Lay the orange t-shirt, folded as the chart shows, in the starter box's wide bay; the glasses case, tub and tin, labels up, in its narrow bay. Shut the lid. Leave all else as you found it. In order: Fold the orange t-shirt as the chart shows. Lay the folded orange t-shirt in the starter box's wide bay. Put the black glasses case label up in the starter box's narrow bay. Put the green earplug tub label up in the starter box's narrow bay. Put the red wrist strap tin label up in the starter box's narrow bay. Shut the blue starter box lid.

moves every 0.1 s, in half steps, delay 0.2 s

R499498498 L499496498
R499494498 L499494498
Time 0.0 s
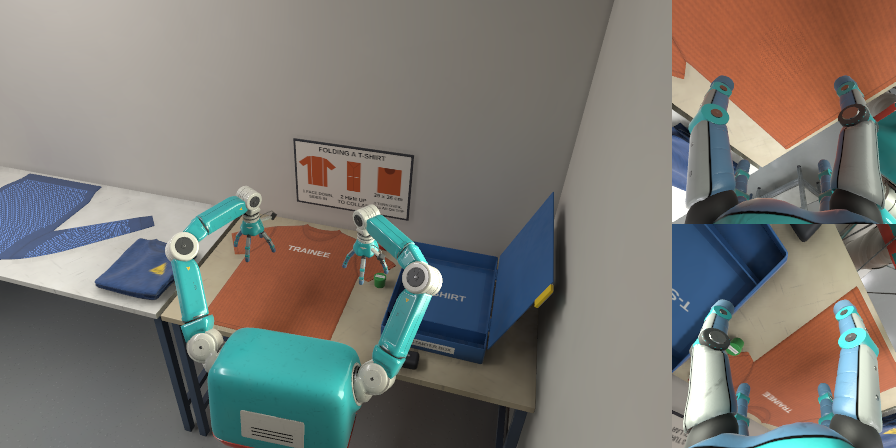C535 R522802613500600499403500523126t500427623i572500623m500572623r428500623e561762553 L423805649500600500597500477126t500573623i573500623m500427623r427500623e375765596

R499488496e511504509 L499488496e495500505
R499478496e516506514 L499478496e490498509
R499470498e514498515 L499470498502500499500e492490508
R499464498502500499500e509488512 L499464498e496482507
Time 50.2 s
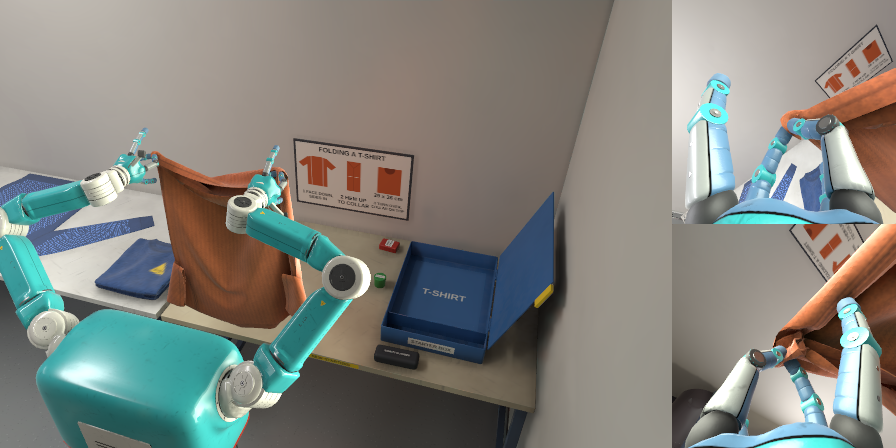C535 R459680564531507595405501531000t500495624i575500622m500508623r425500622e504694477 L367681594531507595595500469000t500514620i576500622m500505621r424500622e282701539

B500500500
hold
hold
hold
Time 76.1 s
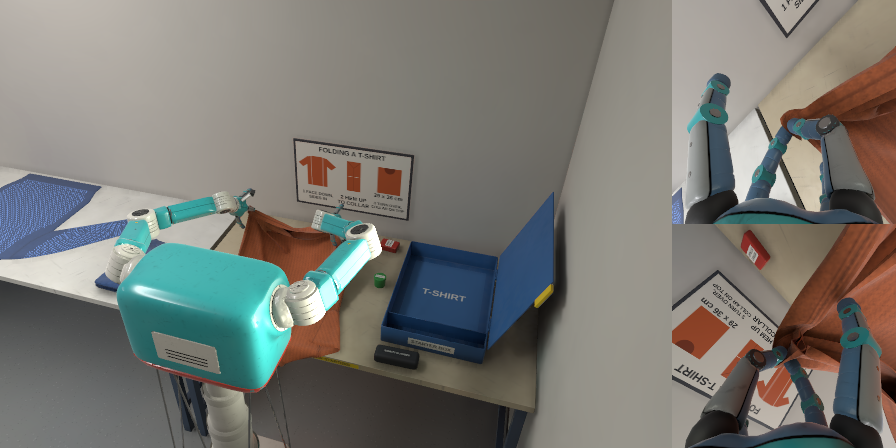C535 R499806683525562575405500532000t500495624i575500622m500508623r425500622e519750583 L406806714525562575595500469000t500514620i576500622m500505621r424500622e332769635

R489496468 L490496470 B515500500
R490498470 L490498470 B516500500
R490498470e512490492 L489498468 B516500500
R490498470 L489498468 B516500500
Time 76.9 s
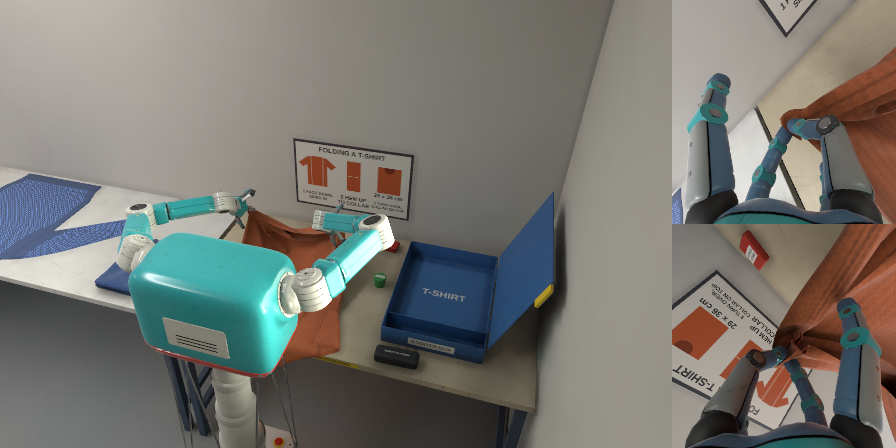C535 R499806683525562574405500532000t500495624i575500622m500508623r425500622e531747592 L406806714525562574595500469000t500514620i576500622m500505621r424500622e326770647

R488496470 L490496470 B515500500
R493498471 L490498470 B515500500
R491496471 L491498471 B514500500
R491496473 L492498475 B513500500
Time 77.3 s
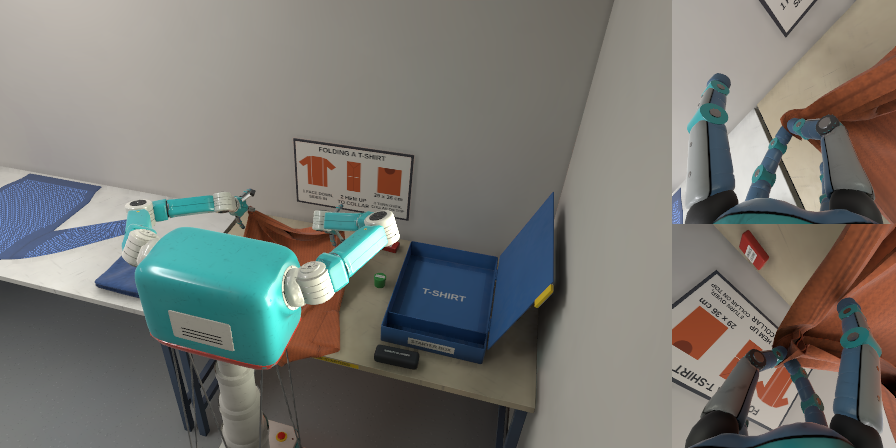C535 R499806683525562574405500532000t500495624i575500622m500508623r425500622e535746597 L406806714525562574595500469000t500514620i576500622m500505621r424500622e324769652

R492496475 L492496475 B512500500
R493496479 L493496477 B511500500
R494496481 L492498482 B510500500
R494498483 L493498484 B508500500
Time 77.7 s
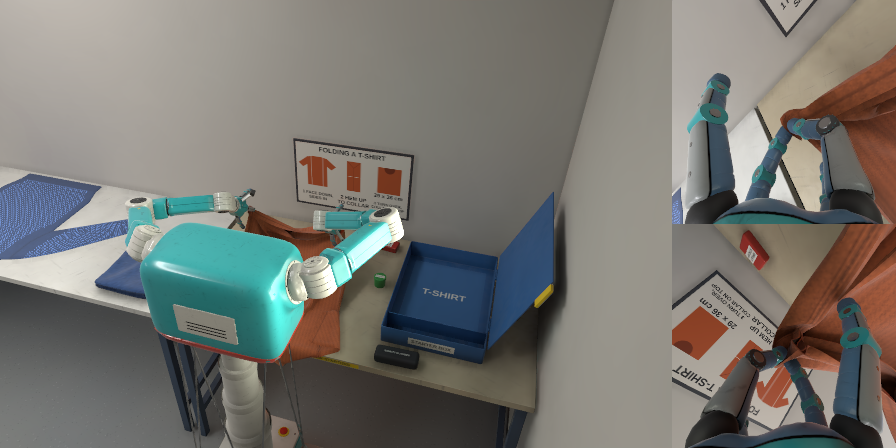C535 R499806683525562574405500532000t500495624i575500622m500508623r425500622e538746600 L406806714525562574595500469000t500514620i576500622m500505621r424500622e323769655

R495498485 L495496485 B507500500
R496496487 L498494486 B506500500
R498496492 L498496492 B504500500
R498496494 L498498494
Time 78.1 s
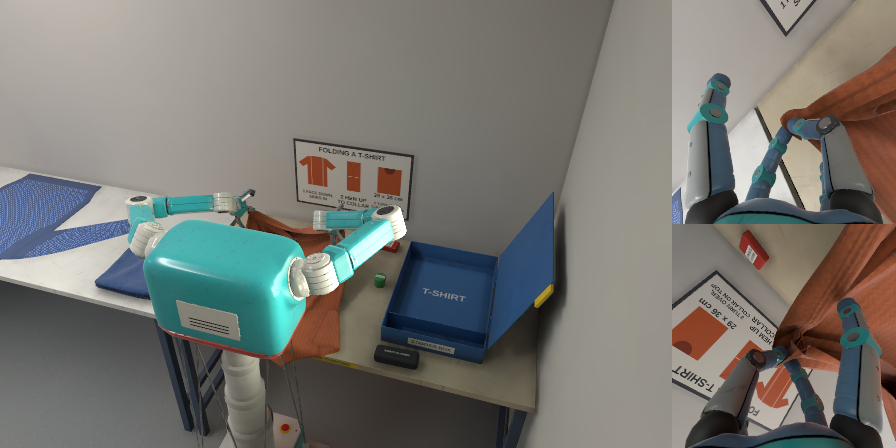C535 R499806683525562574405500532000t500495624i575500622m500508623r425500622e540746603 L406806714525562574595500469000t500514620i576500622m500505621r424500622e323770658

R498496494
hold
hold
hold
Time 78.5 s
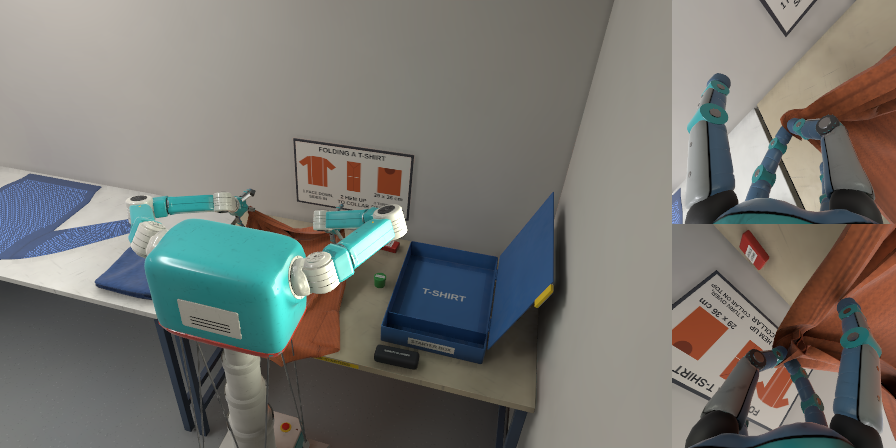C535 R499806683525562574405500532000t500495624i575500622m500508623r425500622e541746603 L406806714525562574595500469000t500514620i576500622m500505621r424500622e322770658

hold
hold
R500500500 L500500500
R501504504 L501504504
R502510508 L503508510
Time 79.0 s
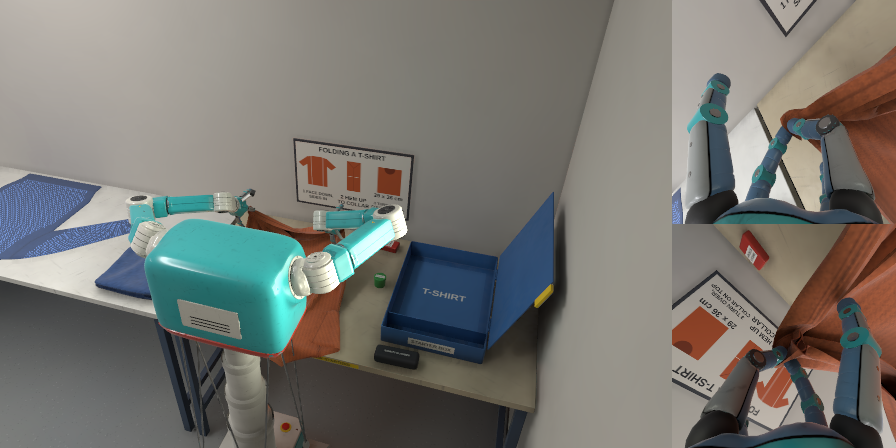C535 R499806683525562574405500532000t500495624i575500622m500508623r425500622e541746603 L406806714525562574595500469000t500514620i576500622m500505621r424500622e322770658

R506514511 L507512515
R507518515 L508518518
R508522518 L507522523
R509524520 L510524524
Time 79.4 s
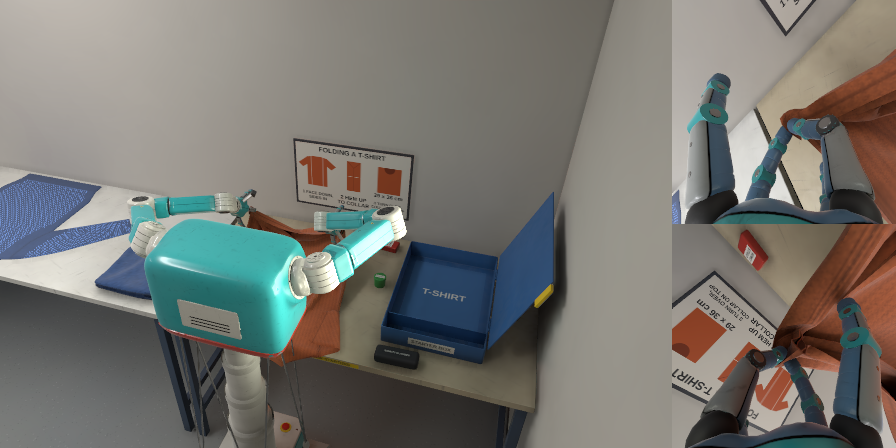C535 R500809686525562574405500532000t500495624i575500622m500508623r425500622e540749604 L407809717525562574595500469000t500514620i576500622m500505621r424500622e325772659

R509524520 L510524524
R508524518 L510524524
R508524518 L510522524
R509524520 L510522524
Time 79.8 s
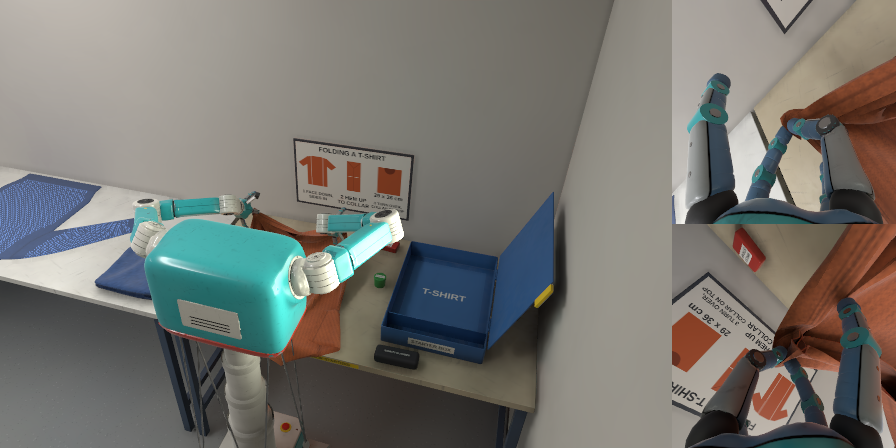C535 R502815691525562574405500532000t500495624i575500622m500508623r425500622e538753606 L409815723525562574595500469000t500514620i576500622m500505621r424500622e329775659

R511524520 L510522524
R511524520 L510524524
R509524520 L510522524
R509524520 L511522526
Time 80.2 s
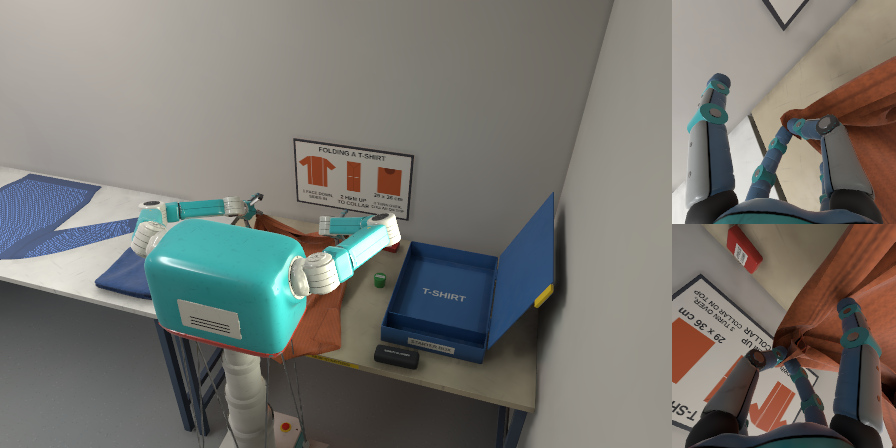C535 R504821695525562574405500532000t500495624i575500622m500508623r425500622e535758607 L411821728524562574595500469000t500514620i576500622m500505621r424500622e334777660

R509522520 L511522526
R511522520 L512522523
R509524520 L512522523
R511524522 L510522524502500499500
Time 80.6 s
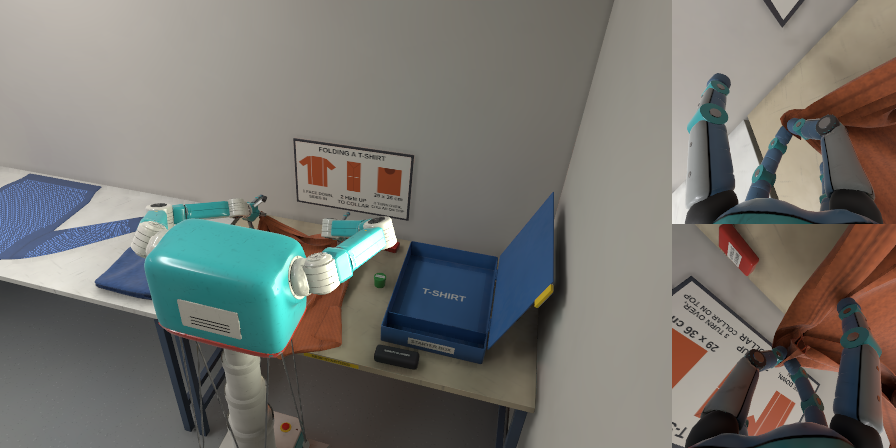C535 R506827700525562574405500532000t500495624i575500622m500508623r425500622e532762609 L414827734524563574595500469000t500514620i576500622m500505621r424500622e340780661

R509522522e478514511 L511522526
R511522520 L513522525
R509522520 L512522523
R511524520 L512522523
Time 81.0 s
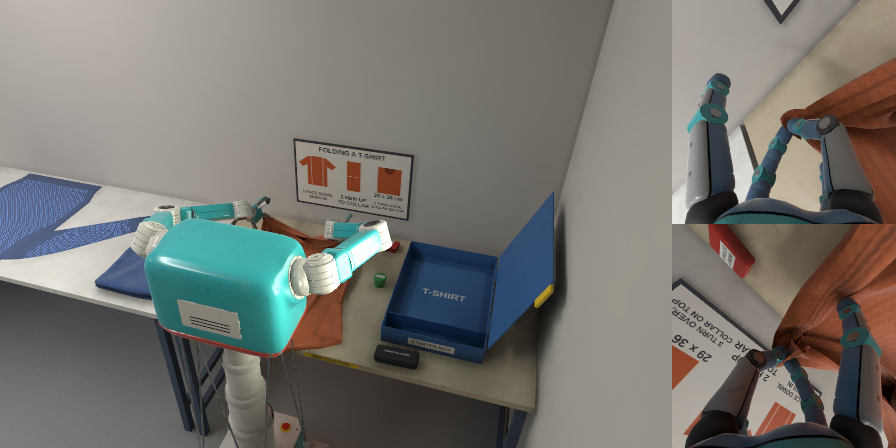C535 R508833706525562574405500532000t500495624i575500622m500508623r425500622e528766611 L416833740525562574595500469000t500514620i576500622m500505621r424500622e347782661

R511520522 L513522525
R511520522 L513522525
R511522520 L512520523
R509518516 L511518520
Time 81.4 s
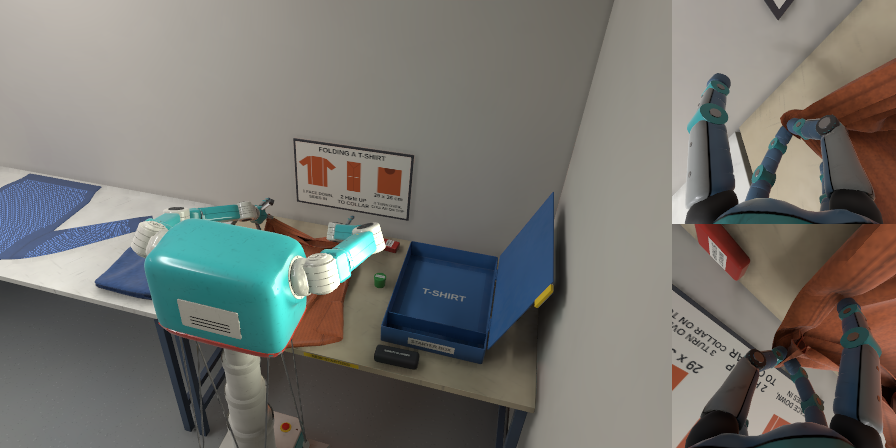C535 R511839711525562574405500532000t500495624i575500622m500508623r425500622e523771613 L419839746525562574595500468000t500514620i576500622m500505621r424500622e356784660

R507512515 L509514516
R505508509 L506506511
R504504505 L502502506
R501500502 L501500502
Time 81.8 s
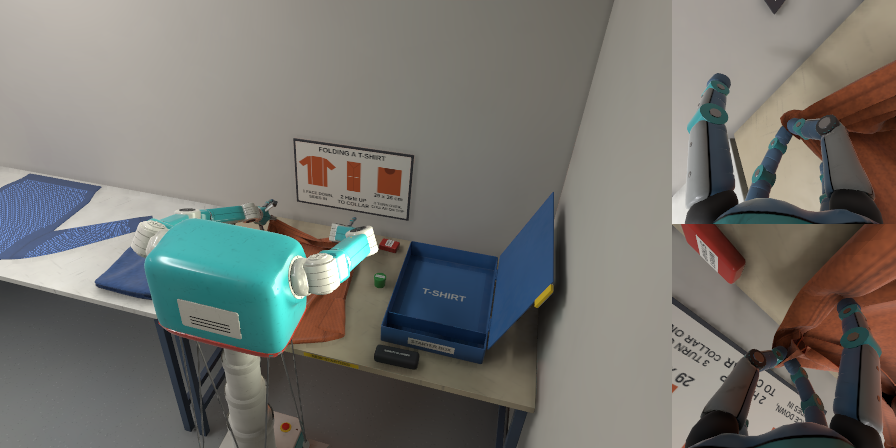C535 R513843714525562574405500532000t500495624i575500622m500508623r425500622e518774614 L421843750525562574595500468000t500514620i576500622m500505621r424500622e364784660

hold
hold
hold
hold
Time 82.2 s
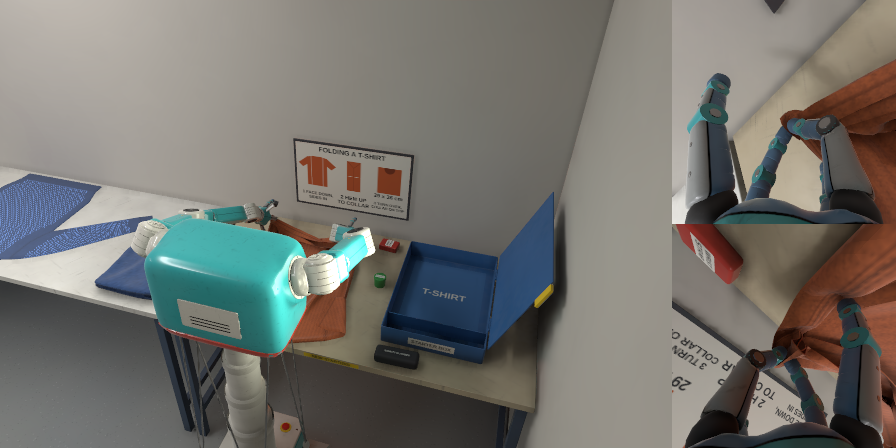C535 R513844715525562574405500532000t500495624i575500622m500508623r425500622e517775614 L422844751525562574595500468000t500514620i576500622m500505621r424500622e366784659

hold
hold
R501496497
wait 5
Re503500501 Le495504504
Re509502501 Le489508506
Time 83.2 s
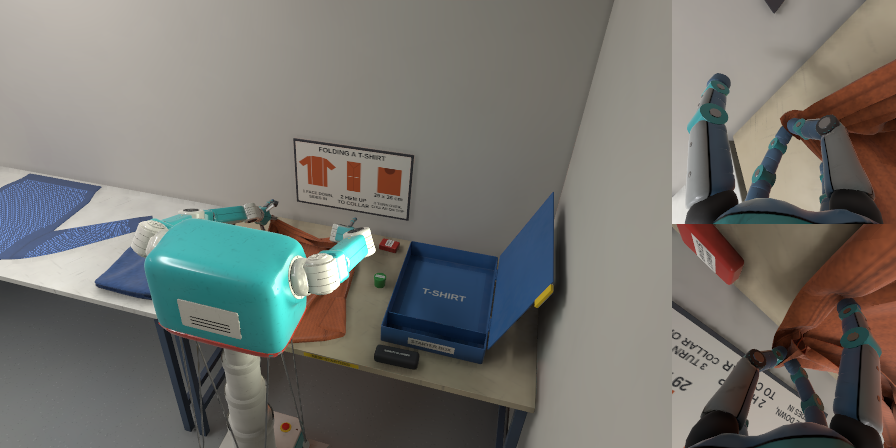C535 R514844715525562574405500532000t500495624i575500622m500508623r425500622e517775614 L422844751525562574595500469000t500514620i576500622m500505621r424500622e366784659

R500494500e513504500 L499496498e485512507
Re513504500 Le484512507
R499494498e515506501 Le482516508
Re517510501 Le482520508
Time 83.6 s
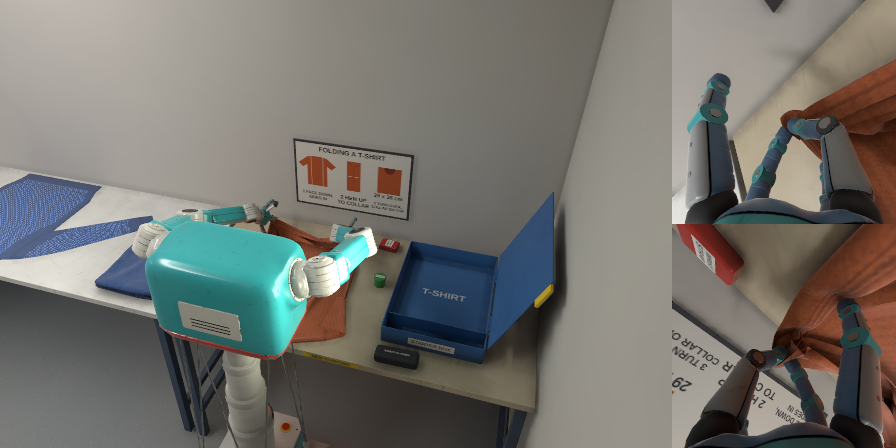C535 R514844715525562574405500532000t500495624i575500622m500508623r425500622e519775614 L422844751525562574595500469000t500514620i576500622m500505621r424500622e363786661

Re519512500 Le480520509
Re517512501 Le480520511
Re517512501 L499496496e480522511
Re516512499 Le482522510
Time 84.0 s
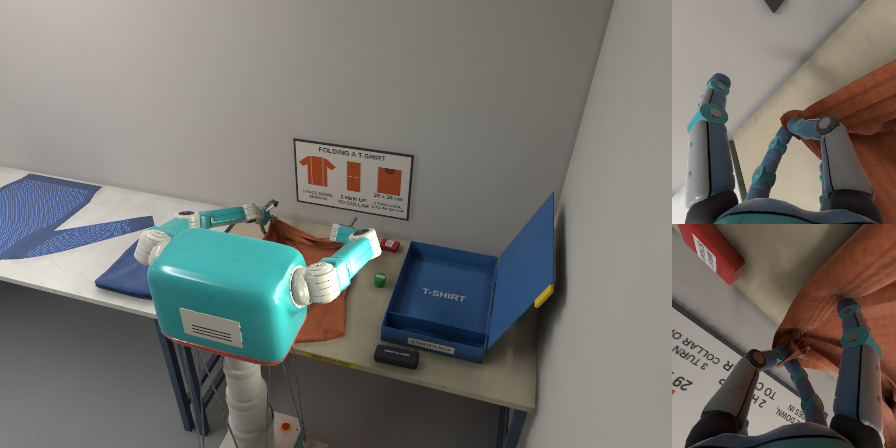C535 R514844715525562574405500532000t500495624i575500622m500508623r425500622e523777614 L422844751525562574595500469000t500514620i576500622m500505621r424500622e360790663

Re515514499 Le486524509
Re513514500 Le488522508
R499496498e513512500 L499496498e488520508
R499498498e510512499 Le490518508
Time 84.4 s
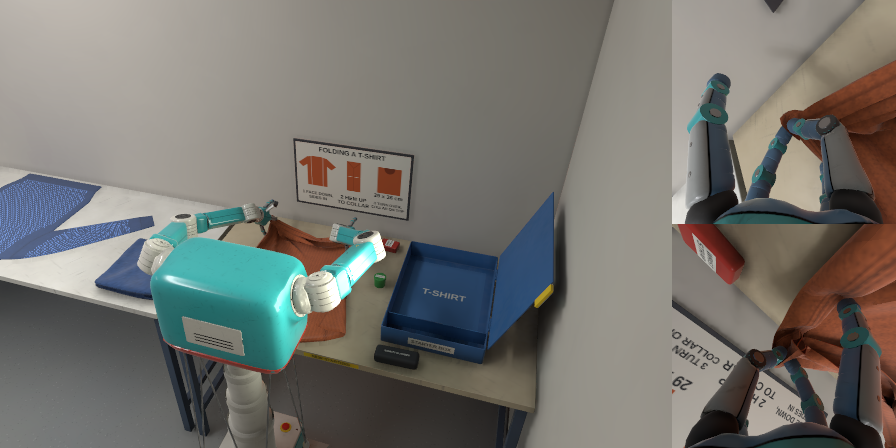C535 R514844715525562574405500532000t500495624i575500622m500508623r425500622e527780614 L422844751525562574595500469000t500514620i576500622m500505621r424500622e355796665

Re508512499 L499498498e494516506
R499498498e506510500 Le496514506
R499498498e506508500 L499498498e495512504
L499500498e496510501
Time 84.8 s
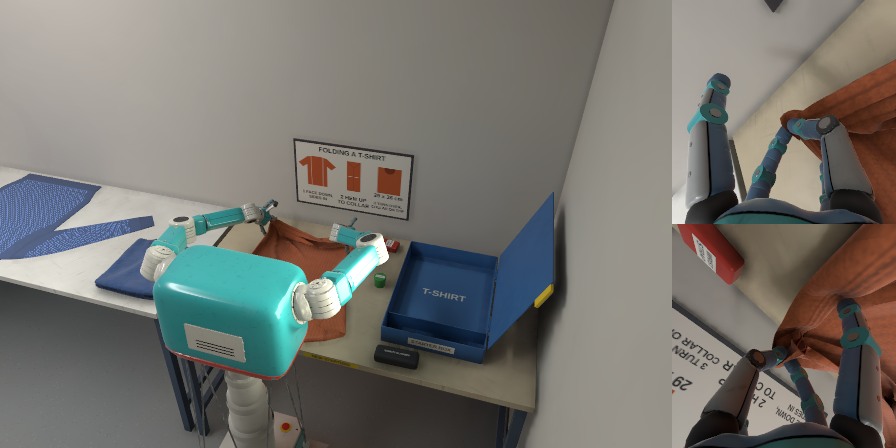C535 R514844715525562574405500532000t500495624i575500622m500508623r425500622e529783614 L422844751525562574595500469000t500514620i576500622m500505621r424500622e353799667

hold
hold
hold
hold
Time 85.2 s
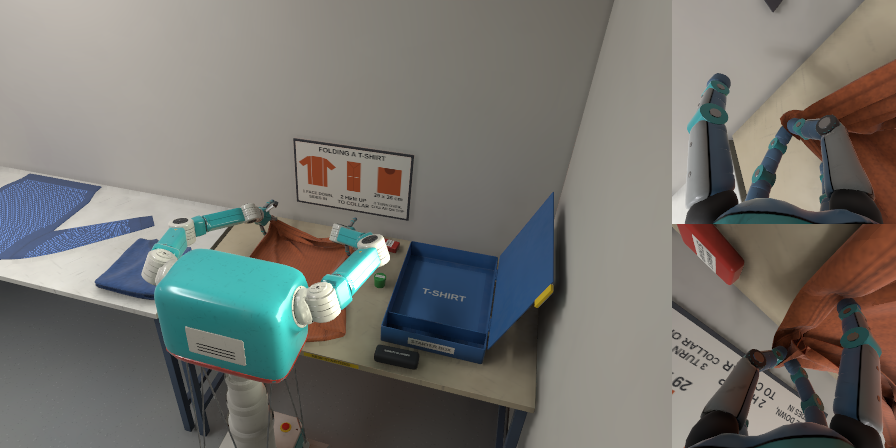C535 R514844715525562574405500532000t500495624i575500622m500508623r425500622e529783614 L422844751525562574595500469000t500514620i576500622m500505621r424500622e352800667

L499498498
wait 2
R500498500502500499500
R500496500504500499500 L497496499502500499500
R503496501508500498500 L498494501504500499500
R503494503511500496500 L499494503506500498500
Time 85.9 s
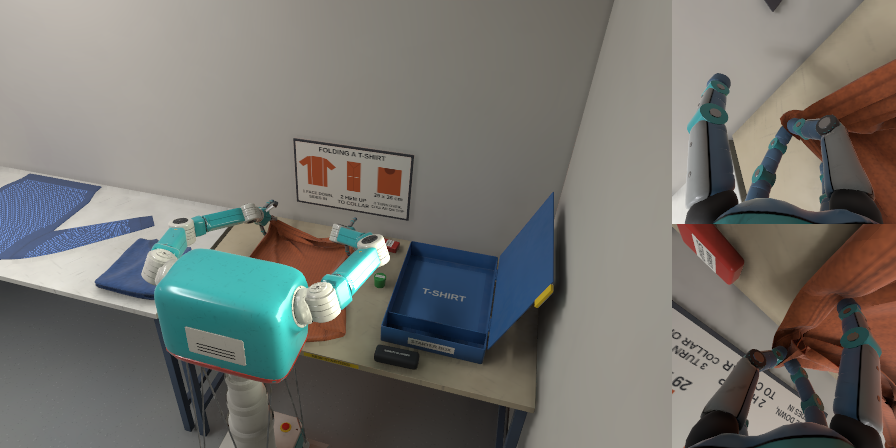C535 R514844715525562574405500532000t500495624i575500622m500508623r425500622e529784614 L422844751525562574595500469000t500514620i576500622m500505621r424500622e352800667

R503494503515500495500 L499492503508500498500
R503494503517500494500 L499492503510500497500
R503492503517498494500 L497492503510500497500
R506494504515498495500 L499492503510500497500
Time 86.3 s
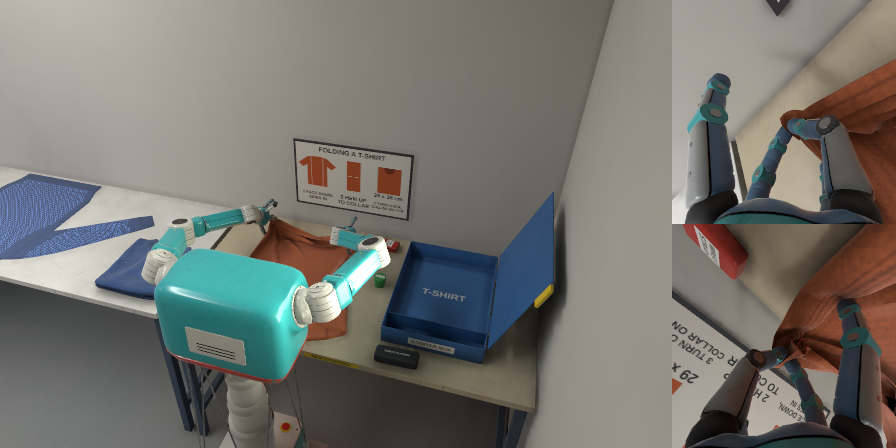C535 R514843716527554580405500532000t500495624i575500622m500508623r425500622e530787613 L421843752526558577595500468000t500514620i576500622m500505621r424500622e351802667

R506494504517500494500 L499492503510500497500
R504492505517500494500 L499492503510500497500
R504492505517500494500 L497492503510500497500
R504492505517500494500 L499492503510500497500
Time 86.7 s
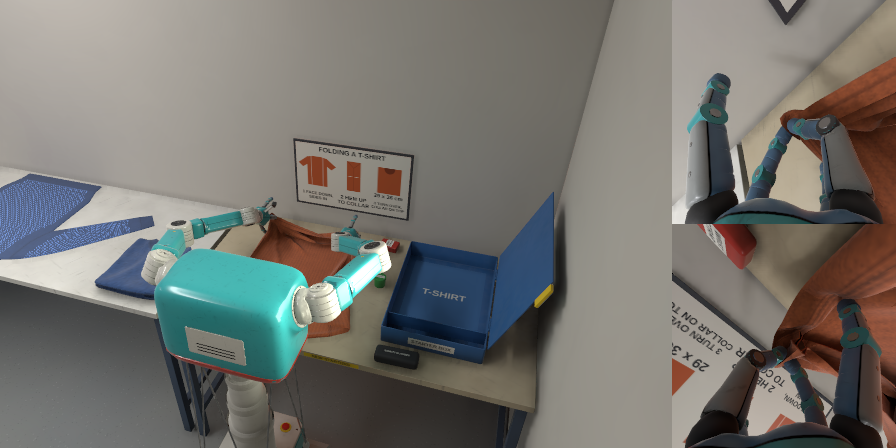C535 R516842718528542586405500531000t500495624i575500622m500508623r425500622e531791612 L421842753527552581595500468000t500514620i576500622m500505621r424500622e350803666

R503496503515500495500 L499492504508500498500
R503494503513500496500 L499494503508500498500e497490503
R503494503511500496500 L498496501e499474509
R503494501508500498500 L498494501504500499500e501466510
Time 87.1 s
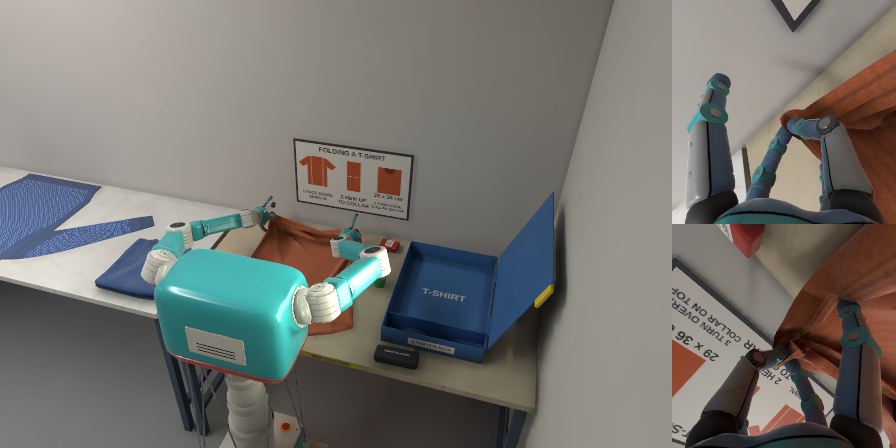C535 R517841719530531590405500531000t500495624i575500622m500508623r425500622e531795611 L421841754528546584595500468000t500514620i576500622m500505621r424500622e349803666

R502496499504500499500 Le502472508
hold
hold
hold
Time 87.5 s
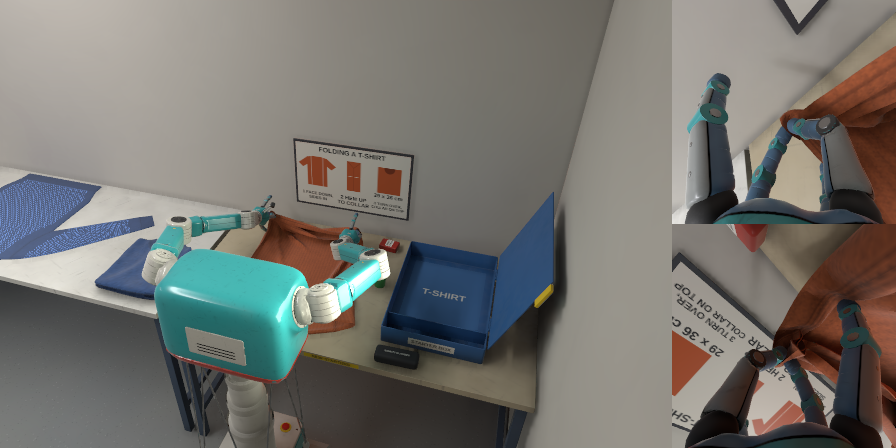C535 R517841720530527592405500531000t500495624i575500622m500508623r425500622e531796611 L421840755528544585595500468000t500514620i576500622m500505621r424500622e349798667

R499496498
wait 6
Lt500478485
Rt500521483i504500498m500471475r496500498 Lt500484490i504500498m500523477r497500498
R500496500t500499495i512500494m500494493r488500494 L500496500t500500498i512500494m500498494r488500493
Rt500478500i516500490m500518500r484500490 Lt500515502i514500492m500468503r485500491
Rt500473500i517500488m500524501r484500489 Lt500519503i515500489m500464502r487500492
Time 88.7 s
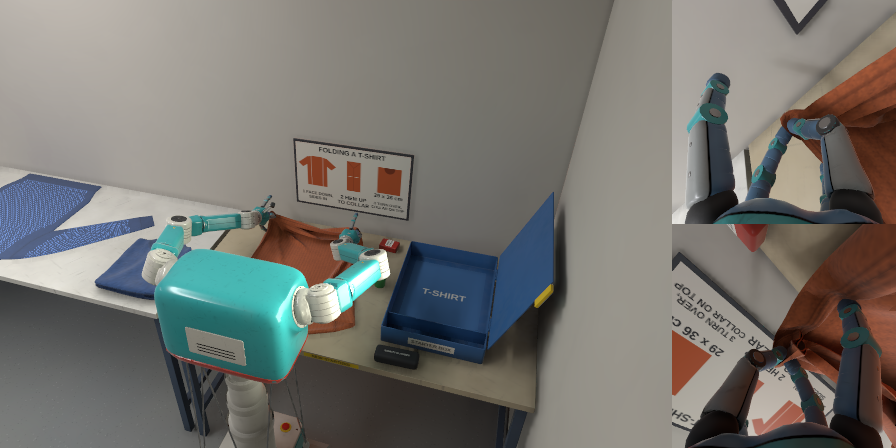C535 R517841720530527592405500531001t500495623i579500620m500508622r421500620e531796611 L421841755528544585595500468000t500514620i580500620m500503621r421500620e350798667

Rt500475501i512500490m500527502r489500491 L499496498t500517504i510500492m500466503r491500493
Rt500489500i509500493m500514501 Lt500507501i508500493m500483500r493500495
Ri508500494m500505500 Lm500494500r495500496
Ri508500493 Li503500497
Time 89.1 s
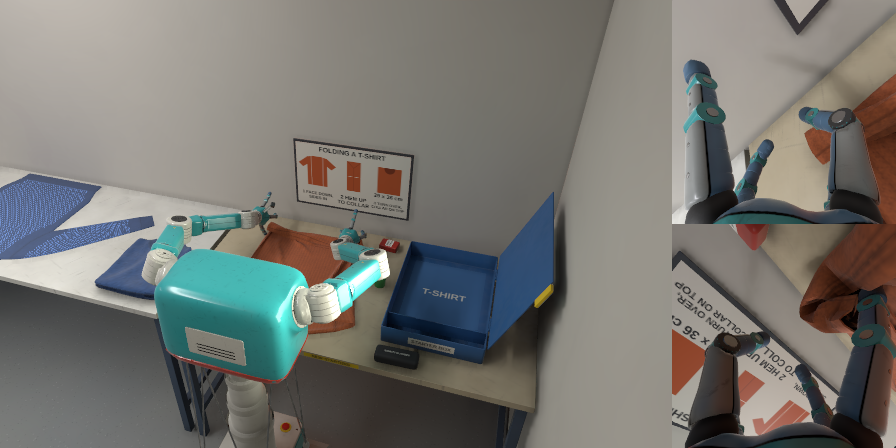C535 R517840720530526592405500531051t500467623i591500612m500532623r405500610e531796611 L421840755528544585595500468050t500532623i593500611m500469623r407500611e350798667

Rt500501500i508500492m500499500 Li503500497
R499502498i509500492 Lr498500498
L500498500r498500498
Ri509500491 Lr497500497
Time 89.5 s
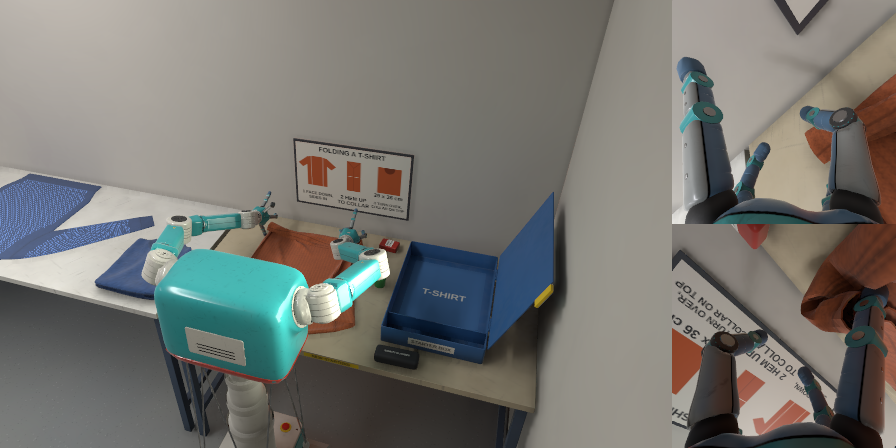C535 R517840720530526592405500531051t500468623i593500612m500532623r404500608e531796611 L421840755528544585595500468051t500532623i593500611m500468623r406500611e350798667

R500504500i510500491 Lr497500497
Ri510500490 L500496500
L501496502
R499506498i509500490
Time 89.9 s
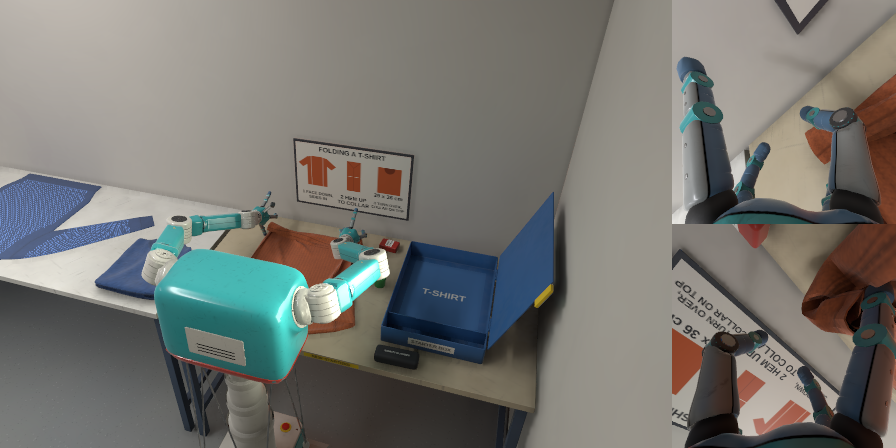C535 R517839721530526592405500531050t500468623i595500610m500532623r404500608e530796612 L421840755528544585595500468051t500532623i593500611m500468623r406500611e350798667

hold
R499506498i510500490 L500496500
Ri511500489
hold
L500498500
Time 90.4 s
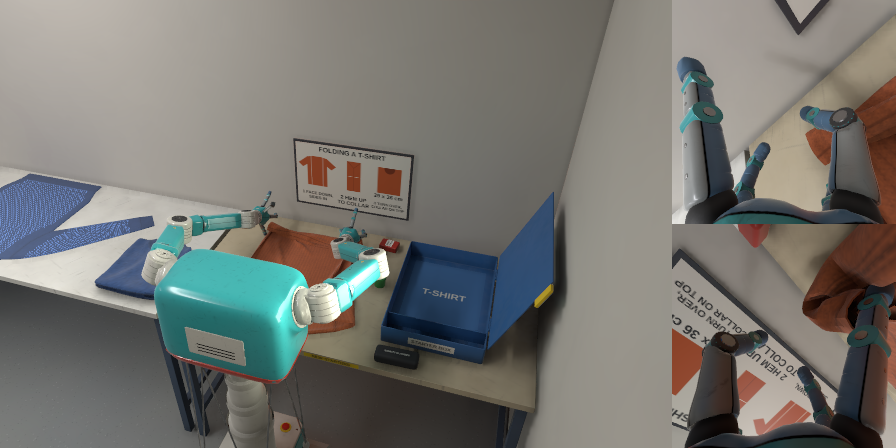C535 R517839721530526592405500531050t500468623i595500610m500532623r404500608e530796612 L421840755528544585595500468051t500532623i593500611m500468623r406500611e350798667

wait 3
L500498500
L501498502
hold
Ri510500489
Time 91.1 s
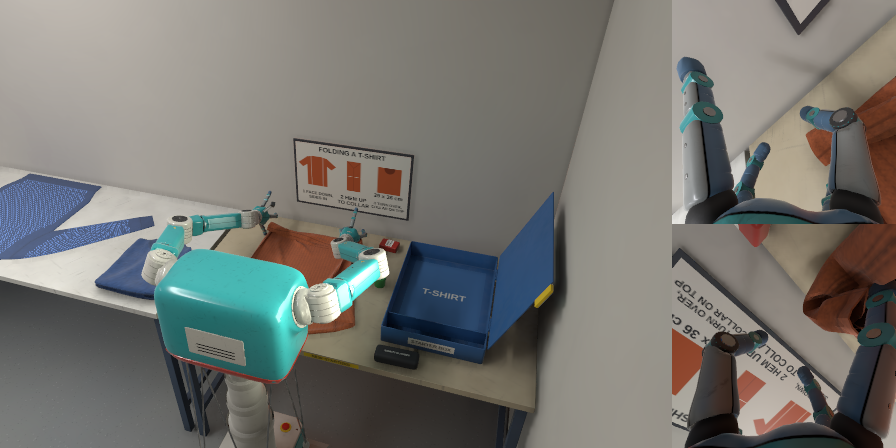C535 R517839721530526592405500531050t500468623i596500608m500532623r404500608e530796612 L421840756528544585595500468051t500532623i593500611m500468623r406500611e351798667

hold
hold
hold
Ri510500489
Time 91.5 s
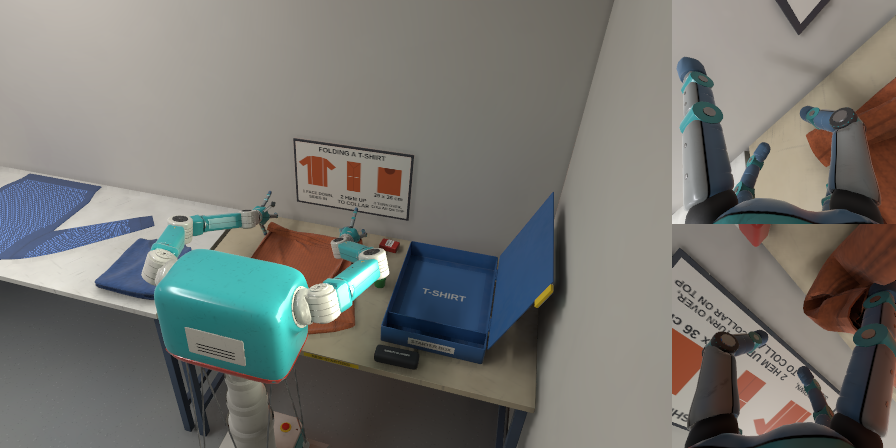C535 R517839721530526592405500531050t500468623i596500608m500532623r404500608e530796612 L421840756528544585595500468051t500532623i593500611m500468623r406500611e351798667

R498504494t500505500i504500496m500496500 L499496498t500496500i503500497m500505500r497500498
R498496494i501500499 L497490497
R497488490i501500499m500496500 L494482496t500496500
R493480477t500504500m500496500e516480493 L491474490496500501500t500496500m500505500
R489476466498500501500m500496500 L488466483490500503500t500496500i503500497m500504500
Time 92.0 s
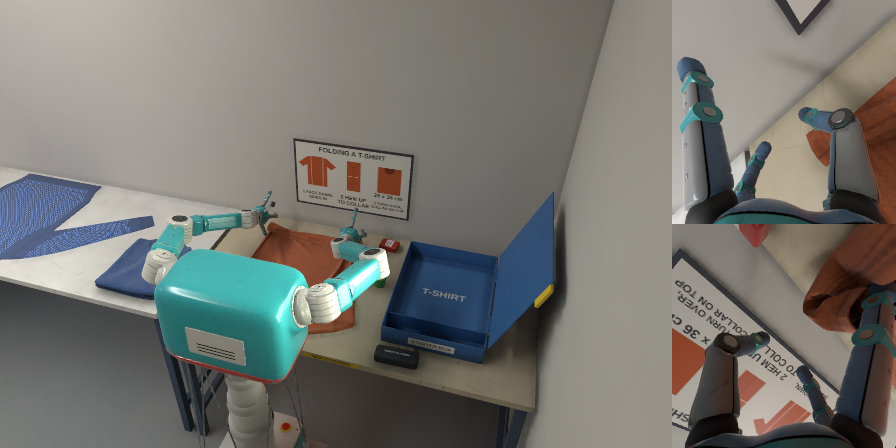C535 R517839720530527592405500531043t500472623i596500609m500529623r404500608e531795611 L421840756528544585595500468044t500529623i593500611m500471623r405500609e349797668

R486476456492500502500t500506498i499500501m500492497r501500501 L484458476487500504500t500495498i503500498m500508497r501500501
R487474454487500504500t500501500i499500500m500499500r499500500 L483456468483500506500t500499500i503500497m500501500r499500500
R493466460483500506500t500506498i499500501m500492497r501500501 L483458461481500506500t500494498i502500498m500509497r501500501
R498462467477500507500t500499501i501500500m500502502r499500500 L483464459481500506500t500486494i498500501m500519491r503500503
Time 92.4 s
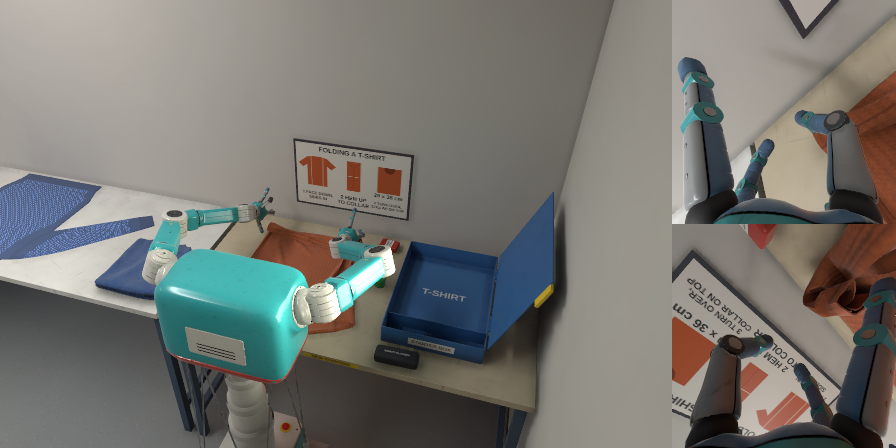C535 R515835713530531590405500531032t500477622i596500608m500523622r404500609e537788608 L418832752527551582595500468033t500524622i594500611m500477622r404500609e344789668

R501462472475500508500t500505498i499500501m500493498r501500501 L484476457482500508500t500500501i501500499m500501500r500500499
R502464474475500508500t500497501i499500500m500503502r500500499 L486486456480500509500t500506503m500492504r498500498
R504470473477502507500t500497501i501500499 L486490458479500507500r498500498
R503474472477500507500i502500498r498500498 L484490459481498506500
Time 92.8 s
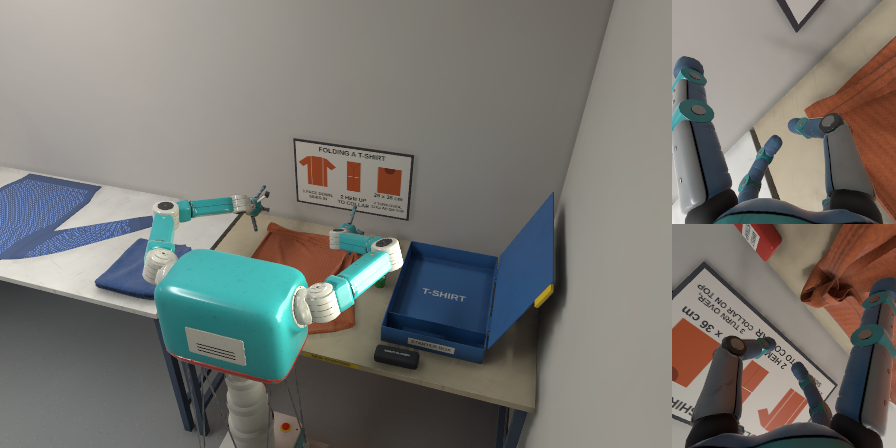C535 R514828706527547584405500531027t500480621i595500610m500520621r404500609e541777605 L414826743524563574595501468018t500517620i594500610m500486619r406500610e339781668

R498482469475500508500i502500498 L486492458481500506500
R498490467475500508500i503500497 L486492458481500506500m500499500
R497496465475500508500i502500498m500501500 L486492456481500506500
R499494465477500507500e503472491 L486492456481500506500
